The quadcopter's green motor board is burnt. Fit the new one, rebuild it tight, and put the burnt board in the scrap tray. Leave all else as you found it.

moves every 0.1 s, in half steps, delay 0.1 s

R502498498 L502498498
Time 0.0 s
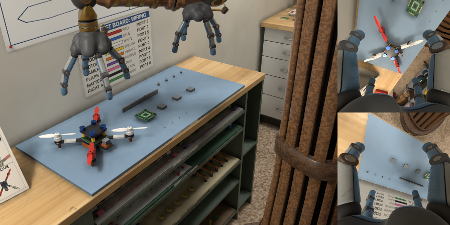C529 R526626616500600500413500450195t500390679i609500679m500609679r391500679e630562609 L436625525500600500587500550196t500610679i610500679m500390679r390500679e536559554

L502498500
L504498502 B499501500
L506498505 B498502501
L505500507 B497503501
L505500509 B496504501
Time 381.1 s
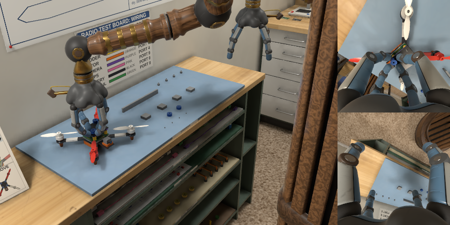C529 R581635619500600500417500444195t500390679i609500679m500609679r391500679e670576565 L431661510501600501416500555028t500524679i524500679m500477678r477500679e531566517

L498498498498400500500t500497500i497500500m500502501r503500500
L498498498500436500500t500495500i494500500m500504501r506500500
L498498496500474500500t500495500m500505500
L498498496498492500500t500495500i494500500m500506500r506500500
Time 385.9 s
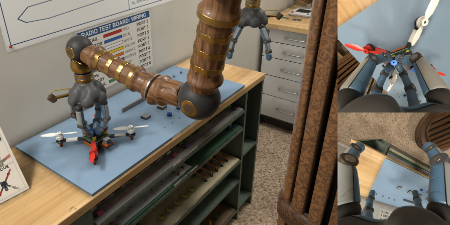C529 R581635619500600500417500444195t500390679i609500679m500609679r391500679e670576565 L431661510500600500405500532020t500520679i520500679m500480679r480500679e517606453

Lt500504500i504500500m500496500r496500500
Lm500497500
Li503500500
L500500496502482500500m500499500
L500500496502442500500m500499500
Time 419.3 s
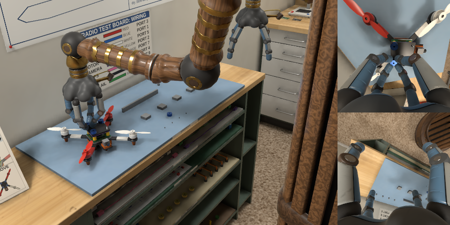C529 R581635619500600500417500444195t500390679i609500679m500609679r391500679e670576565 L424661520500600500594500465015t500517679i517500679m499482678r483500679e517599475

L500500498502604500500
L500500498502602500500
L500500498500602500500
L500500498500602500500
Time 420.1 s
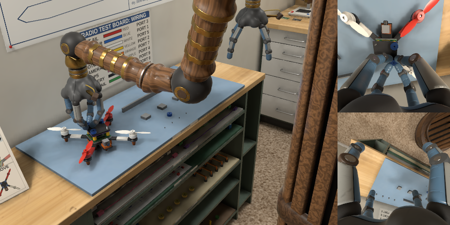C529 R581635619500600500417500444195t500390679i609500679m500609679r391500679e670576565 L424661520500600500475500403015t500517679i517500679m499483679r483500680e513602466

L500500496500598500500
L500500496500598500500
L500500496502598500500i488503493r513497492
L500500496502598500500
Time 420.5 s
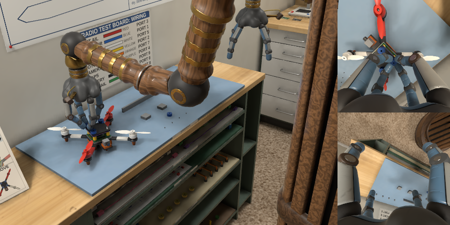C529 R581635619500600500417500444195t500390679i609500679m500609679r391500679e670576565 L424661521500600500411500454015t500517679i517500679m499483679r483500680e510603462

L500500496500598500500e492498499
L500500496500598500500
L500500496500584500500t500495498i493502496m501506497r508498496
L501498494500548500500t500499500i499500500m500501500r501500500
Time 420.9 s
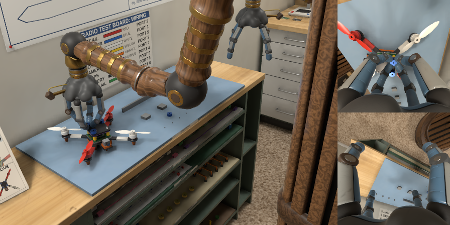C529 R581635619500600500417500444195t500390679i609500679m500609679r391500679e670576565 L424661521500600500402500518015t500517679i517501679m500483679r483500679e509603461

L501498494500518500500t500501500i501500500m500499500r499500500
L498498496t500501499i501500500m500498500r499500500
Lt500501499i502500499m500498499r498500499
Lt500502500i503500500m500497500
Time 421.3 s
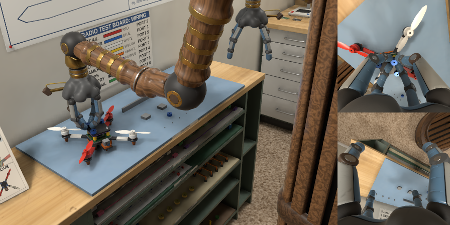C529 R581635619500600500417500444195t500390679i609500679m500609679r391500679e670576565 L424661520500600500409500541018t500519680i519501679m499482679r481500680e508603460

Lt500505500i505500500m500496500r495500499
L500498498
L500498498502498500500t500502499m501497500
L500498498502470500500r499500500
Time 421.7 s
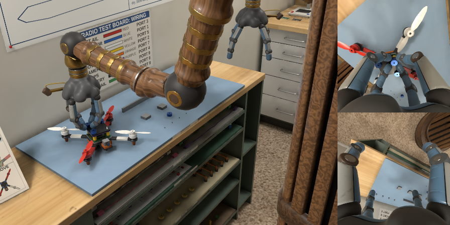C529 R581635619500600500417500444195t500390679i609500679m500609679r391500679e670576565 L424661520500600500408500540026t500523679i523501679m499478678r477500678e508603460

L500500498500430500500
L500500498500408500500
L500498498500402500500e506496521
L500498498500402500500
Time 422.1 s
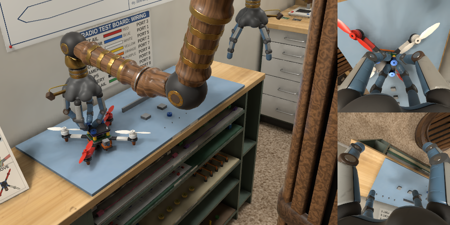C529 R581635619500600500417500444195t500390679i609500679m500609679r391500679e670576565 L424661520500600501400500497028t500523678i524501679m500476679r476500679e509603461

L500500498500402498500
L500500496498402498500
L500498496498402500500
L500498498500402500500i500499500e510492523
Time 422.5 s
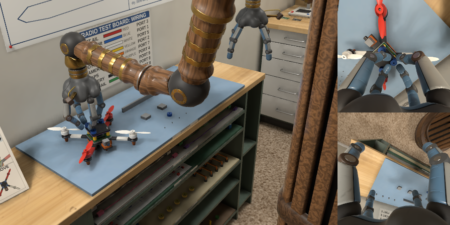C529 R581635619500600500417500444195t500390679i609500679m500609679r391500679e670576565 L424661520500600500436500423028t500523678i524501679m500476679r476500679e511602464

L500498498500402500500
L500500498500402500500
L500500496500400500500
L500498496500398498500
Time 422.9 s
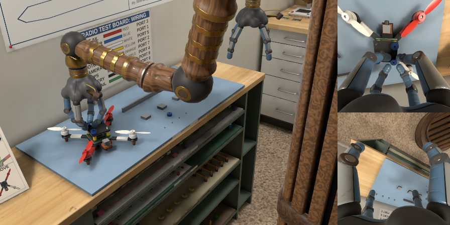C529 R581635619500600500417500444195t500390679i609500679m500609679r391500679e670576565 L424661520500600501496501400028t500523678i524500679m500476679r476500679e513601467

L500498498500398498500e509488535
L498500498500398500500
L500500498498398500500
L500498498498396498500
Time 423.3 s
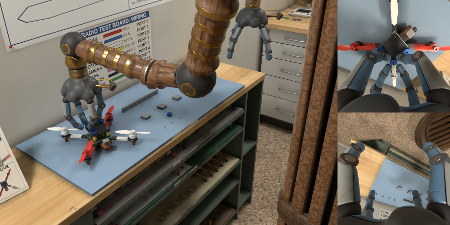C529 R581635619500600500417500444195t500390679i609500679m500609679r391500679e670576565 L424661520500600501574500433028t500523678i524500679m500476679r476500679e517599473

L500498498500396500500e514482541
L500498498500394500500
L500498498500392500500
L500500498498392500500
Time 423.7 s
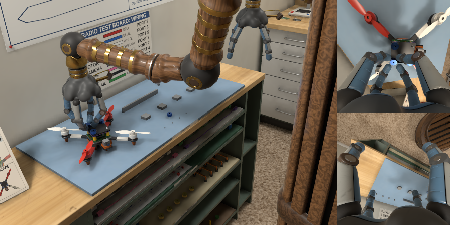C529 R581635619500600500417500444195t500390679i609500679m500609679r391500679e670576565 L424661520500600501600500497028t500523678i524500679m500476679r476500679e520597479

L500498498498392500500e515470554
L500498496500392500500
L500498498500394500500
L498498498498394500500
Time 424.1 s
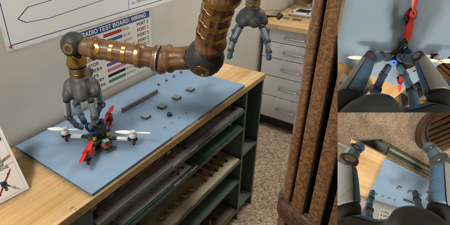C529 R581635619500600500417500444195t500390679i609500679m500609679r391500679e670576565 L424661520500600501562499579028t500523678i524500679m500476679r476500679e524590492

L500498498498392500500e506454561
L500498498498392500500
L500498498500392500500
L498498496498392500500
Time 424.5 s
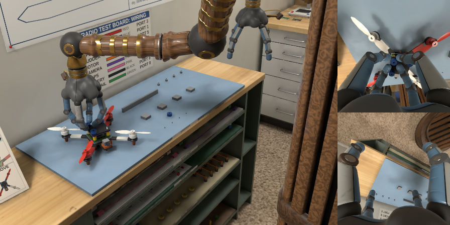C529 R581635619500600500417500444195t500390679i609500679m500609679r391500679e670576565 L424661521501600501495499600028t500523678i524500679m500476679r476500679e526582501

L500498496498392500500
L500498498498392500500
L498498498498394500500
L498498498498396500500
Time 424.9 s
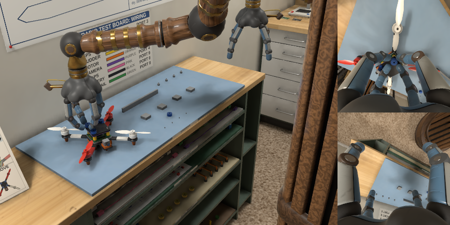C529 R581635619500600500417500444195t500390679i609500679m500609679r391500679e670576565 L424661520501600501423500564028t500523678i524500679m500476679r476500679e526572512

L498498498498412500500t500497500i496500500m500504500r504500500
L498498498498450502500t500496500i495500500
L500498496498482502500i495500500m500504500r504500500e495486510
L500498496500496500500t500496500i495500500m500505500r505500500
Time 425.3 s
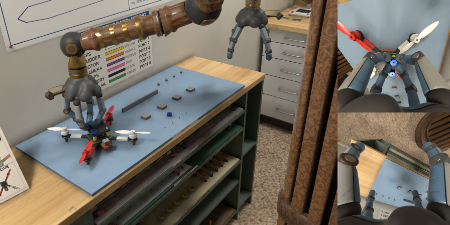C529 R581635619500600500417500444195t500390679i609500679m500609679r391500679e670576565 L424661520500600500400500506022t500520678i520500679m500479679r479500679e524563519

Lt500496500i495500500m500505500r505500500
Lt500501500i499500499m500505500r500499500
Lt500498498i495501497m500504497r504500497
Lt500495497i491501495m500508495r509500495
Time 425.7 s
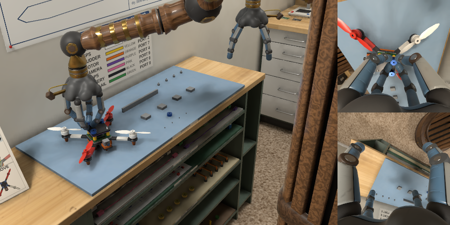C529 R581635619500600500417500444195t500390679i609500679m500609679r391500679e670576565 L424661520500600500400500506019t500520679i518500680m500482680r480500680e524563519

Lt500492496i487500493m500511493r513500493
L498500498500516500500
L498500498500556500500t500496498i492500496m500507496r508500496
L498500496500590500500t500496498i492501496m500508496
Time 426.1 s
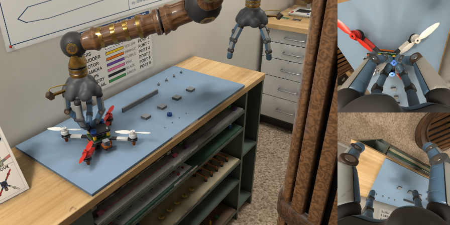C529 R581635619500600500417500444195t500390679i609500679m500609679r391500679e670576565 L424661520500600500401500516016t500518678i517499679m500482679r482500678e525565517

L498500496502604500500t500495497i491501495m500509495r509500495
L498500496502608500500t500494497i490501494m500511494r511500494
L498500498502610500500i489501494r512500494
L498500498502608500500
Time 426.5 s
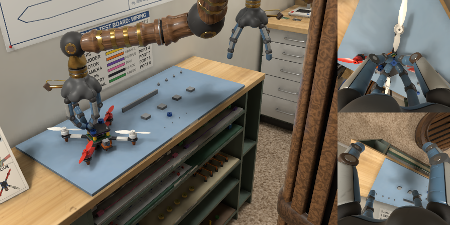C529 R581635619500600500417500444195t500390679i609500679m500609679r391500679e670576565 L424661520500600500434500575016t500518678i517500678m500482678r481501678e526573511

L498500498502608500500
L500500498502608500500
L500500498502608500500
L498500498502608500500
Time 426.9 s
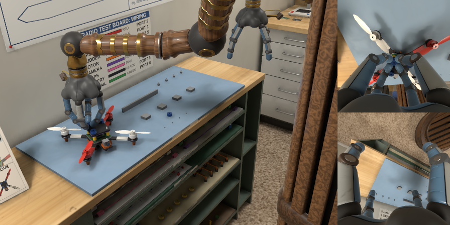C529 R581635619500600500417500444195t500390679i609500679m500609679r391500679e670576565 L424661521500600499510501599016t500518678i517500678m500482678r482500678e526584500

L498500496502608498500
L498500496502608498500e480528458
L500500498502608500500
L500500498502608500500
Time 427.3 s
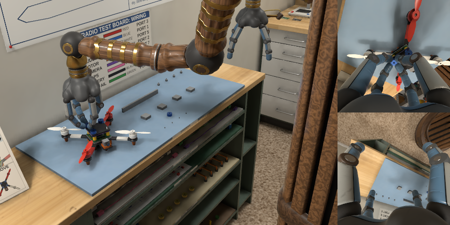C529 R581635619500600500417500444195t500390679i609500679m500609679r391500679e670576565 L424661521500600500580500560016t500518678i517500678m501483678r482500678e523592488

L500500498502608500500
L500500498502608498500e479514468
L500500496502606498500t500493497i490499495m498510495
L500500498502604500500
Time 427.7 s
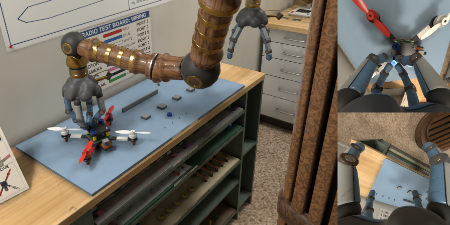C529 R581635619500600500417500444195t500390679i609500679m500609679r391500679e670576565 L424661521500600500598500482016t500518678i517500678m501483678r482500678e519597478

L500500498502602500500
L500500496502602500500
L500500496502602500500e487504485
L500500498500602500500
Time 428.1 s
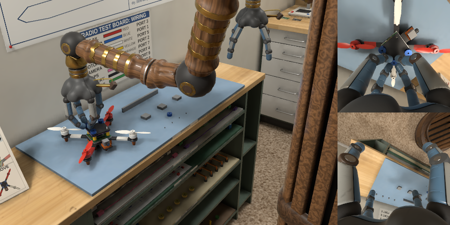C529 R581635619500600500417500444195t500390679i609500679m500609679r391500679e670576565 L424661521500600500548500412016t500517678i517499678m500482678r482500678e515600470

L500500498500602500500
L500500496502600500500
L500500496502598500500
L500500496502598500500
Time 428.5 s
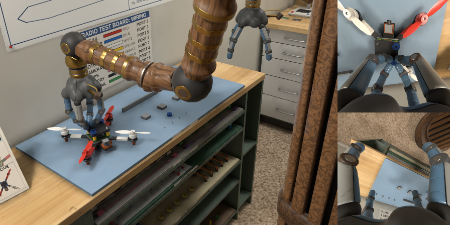C529 R581635619500600500417500444195t500390679i609500679m500609679r391500679e670576565 L424661521500600500482500402016t500518678i517500678m500482678r482500678e513601467

L500500496500598500500
L500500496500598500500e492500497
L500500496502598500500
L500500498502598500500
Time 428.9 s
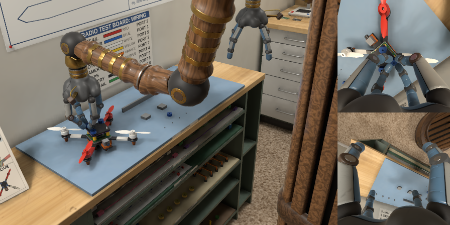C529 R581635619500600500417500444195t500390679i609500679m500609679r391500679e670576565 L424661521500600500415500448016t500518678i517500678m500482678r482500678e510602463

L500500496500598500500
L500500496500598500500
L500500496502594500500t500495497i492500496m500509495r509500495
L500500496502564500500t500498499i497500499m500503499r504500499
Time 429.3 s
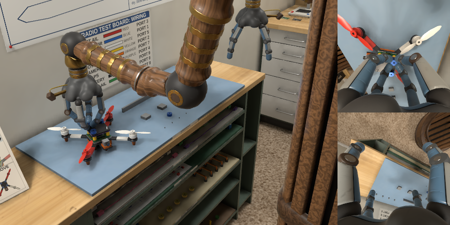C529 R581635619500600500417500444195t500390679i609500679m500609679r391500679e670576565 L424661520500600500401500511016t500518678i517500678m500483678r482500678e509603461

L500498498500528500500t500501500i501500500m500499500r499500500
L500498498500508500500t500501500i501500500r499500500
Lt500501500i502500500m500498500r498500500
Lt500502500i502500500m500498500r498500500
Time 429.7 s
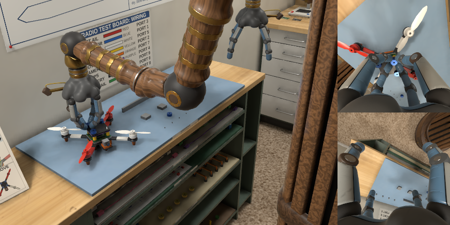C529 R581635619500600500417500444195t500390679i609500679m500609679r391500679e670576565 L424661520500600500408500540019t500520679i519500679m500481679r480501679e508603460

Lt500503500i503500500m500496500r497500500
hold
L500498498500496500500i503500500
L498498498500462500500t500501500r499499500
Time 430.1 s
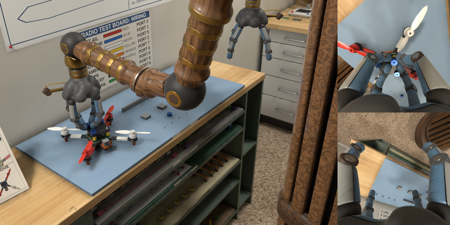C529 R581635619500600500417500444195t500390679i609500679m500609679r391500679e670576565 L424661520500600500408500540026t500523679i521500679m500478679r477501679e508603460

L498498498500424500500i502500500m500499500e506496517
L500500498500406500500
L502500498500402500500
L500498496500400500500
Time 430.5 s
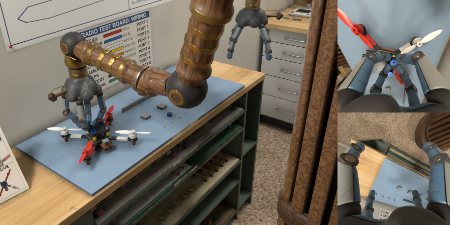C529 R581635619500600500417500444195t500390679i609500679m500609679r391500679e670576565 L424661520500600500403500475027t500523679i523500679m500477679r477500679e510603462

L500498498500402500500
L500500498500402500500e508492523
L500500498500402500500
L500498498500402498500
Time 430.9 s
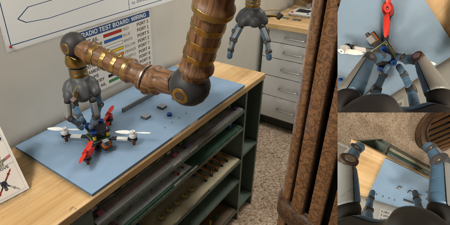C529 R581635619500600500417500444195t500390679i609500679m500609679r391500679e670576565 L424661520500600501439500421027t500523679i523500679m500477679r477500679e511602464

L500498496498402498500
L500500498498402500500
L500500498500400500500e510492527
L500498498500398500500
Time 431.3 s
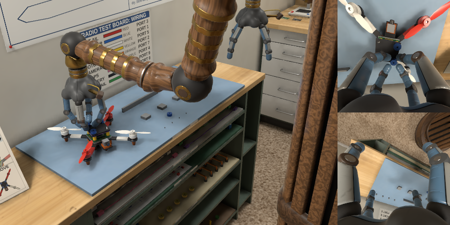C529 R581635619500600500417500444195t500390679i609500679m500609679r391500679e670576565 L424661520500600500509500400027t500523679i524500679m500477679r477500679e513601467

L500498498500398500500
L498498496500396500500e511488533
L500498498500396500500
L500498500500398498500
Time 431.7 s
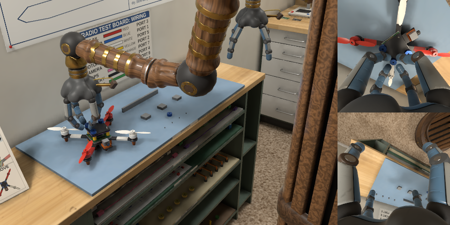C529 R581635619500600500417500444195t500390679i609500679m500609679r391500679e670576565 L424661520500600501577500437027t500523679i524500679m500477679r477500679e516600473

L500500498500396498500
L500500498498394500500e514480545
L500498498498394500500
L500498498500392500500
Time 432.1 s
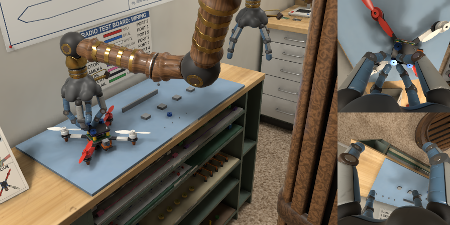C529 R581635619500600500417500444195t500390679i609500679m500609679r391500679e670576565 L424661521501600500598499521027t500523679i524500679m500477679r477500679e521595483

L500498496500392500500e515468552
L500498496498392500500
L500498498498392500500
L498500498498392500500
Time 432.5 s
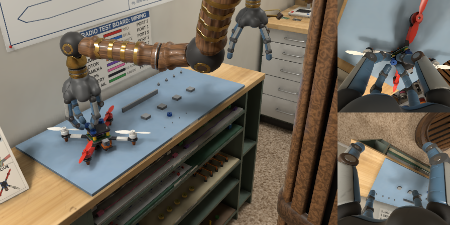C529 R581635619500600500417500444195t500390679i609500679m500609679r391500679e670576565 L424661520501600501559499581027t500523679i524500679m500477679r477500679e523590491

L500498498498392500500
L500498498498392500500
L500498498500392502500e503452555
L500498496498394502500
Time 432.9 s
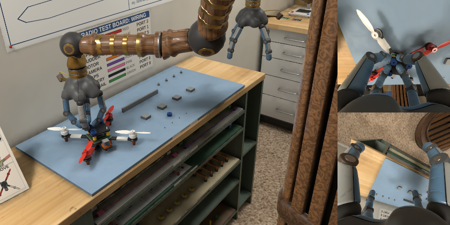C529 R581635619500600500417500444195t500390679i609500679m500609679r391500679e670576565 L424661521501600501480499598027t500523679i524500679m500477679r477500679e525582502

L500498496498394500500
L498498498498392500500
L498498498498392500500
L498498498500396500500
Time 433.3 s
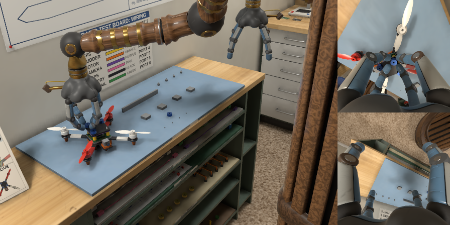C529 R581635619500600500417500444195t500390679i609500679m500609679r391500679e670576565 L424661521501600501415500552027t500523679i524500679m500477679r477500679e526571512

L500498498500420500500t500495500i495500500m500504500r505500500
L500498498498458500500
L500498496498486500500t500495500i495500500m500505500r505500500e493488509
Lt500495500i494500500m500505500r506500500
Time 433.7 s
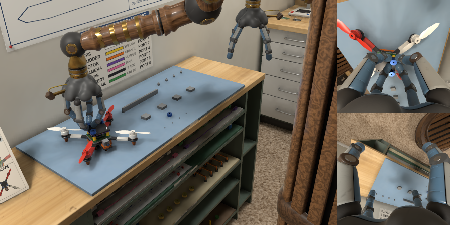C529 R581635619500600500417500444195t500390679i609500679m500609679r391500679e670576565 L424661521500600500400500506020t500519679i520500679m500479679r480500679e524563518

Lt500499500i494500500m500505500r506500500
Li499500499m500505500r501500499
L498500498500500500500t500496498i495500497m500504498r505500497
Lt500492496i490500494m500507495r510500494
Lt500489494i486500492m500511492r514500492
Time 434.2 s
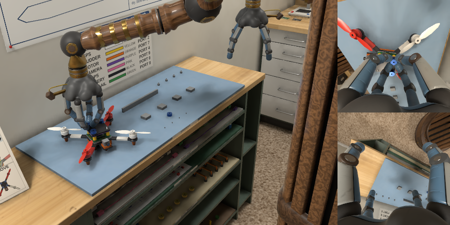C529 R581635619500600500417500444195t500390679i609500679m500609679r391500679e670576565 L424661521500600500400500505016t500518679i518500680m500482680r482500679e524562519

L500500496500524500500t500491495m500512493
L500500496500566500500r513501493
L500498496502594500500
L498500496502606500500
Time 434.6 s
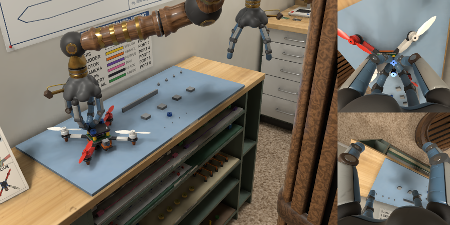C529 R581635619500600500417500444195t500390679i609500679m500609679r391500679e670576565 L424661521500600500404501528015t500517679i517499679m500483678r483500679e525566517

L498500496502608500500
L498500496502608500500
L498500496502608500500
L498500498502608500500i488502494r513499493
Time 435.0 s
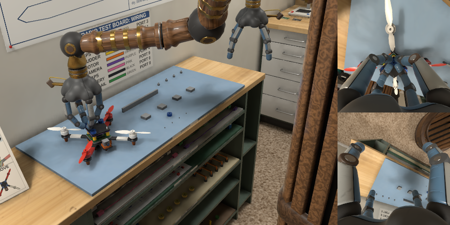C529 R581635619500600500417500444195t500390679i609500679m500609679r391500679e670576565 L424661521500600500454500589014t500517679i517499679m499483678r483500679e526576508

L498500498502608500500
L498500498502610500500
L498500498502610500500
L498500498502608500500e484530454
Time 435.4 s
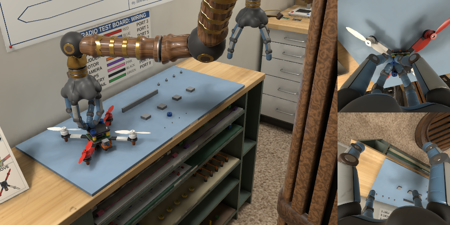C529 R581635619500600500417500444195t500390679i609500679m500609679r391500679e670576565 L424661521500600500535500594014t500517679i517499679m499483678r483500679e525587496

L498500498502608500500
L498500498502608500500
L498500496502608498500
L498500498502608498500
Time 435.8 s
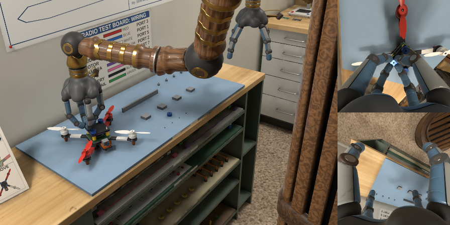C529 R581635619500600500417500444195t500390679i609500679m500609679r391500679e670576565 L424661521500600500596500528014t500517679i517500679m500483678r483500679e520595483

L498500498502606500500e481516468
L500500498502604500500
L500500498502604500500
L500500498502604500500
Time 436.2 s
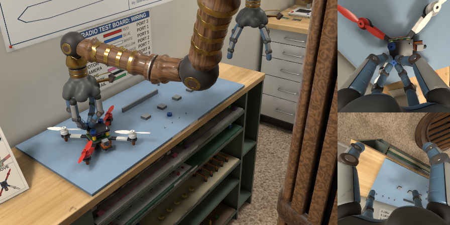C529 R581635619500600500417500444195t500390679i609500679m500609679r391500679e670576565 L424661521500600500591500459014t500517679i517500679m500483678r483500679e518598476

L500500498502604500500t500492496m502512494e484506482
L500500498500602500500
L500500498500602500500
L500500498502600500500
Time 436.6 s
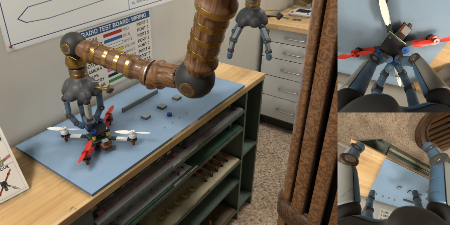C529 R581635619500600500417500444195t500390679i609500679m500609679r391500679e670576565 L423661521500600500526500403014t500517679i517500679m500483678r483500679e514601469

L502500496502600500500
L502500496500598500500
L500500496500598500500e490500495
L500500496500598500500
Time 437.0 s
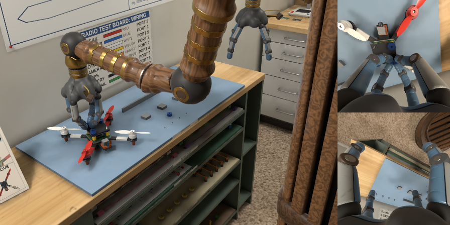C529 R581635619500600500417500444195t500390679i609500679m500609679r391500679e670576565 L424661521500600500461500408014t500517679i517500679m500483678r483500679e512602466

L502500496500598500500
L502500496502598500500
L500500496502598500500
L500500496500598500500
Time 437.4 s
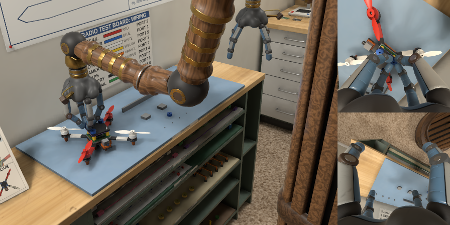C529 R581635619500600500417500444195t500390679i609500679m500609679r391500679e670576565 L424661521500600500409500459014t500517679i517500679m500483678r483500679e510602463

L500500496500598500500
L501500494500590500500t500494497i491501496m501508496r509499496
L501498494500556500500t500498499i497500499m500502499r503500499
L500498496502522500500t500501500i501500500m500499500r499500500
